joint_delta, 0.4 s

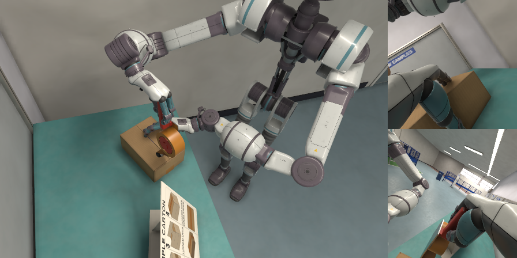R joints 58 44 -25 100 103 -85 -37, 634 -188 387, 2 32 -95, 17 93 31, 16, tips 21 39 153, 29 75 154, 5 75 155. L joints 62 18 -95 108 -19 -52 81, 540 -284 76, 44 -40 -81, -60 55 -59, 119, tips 21 14 152, 30 -132 153, 6 -131 154. Torso joints 563. Base. Camera 1120 206 1137, -54 -29 -79, -60 79 11

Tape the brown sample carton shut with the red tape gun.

R506456444535424530561485t500530489i500480492m502485493 L504497497497518497495491t500500500i500497498m501508501 B500500500
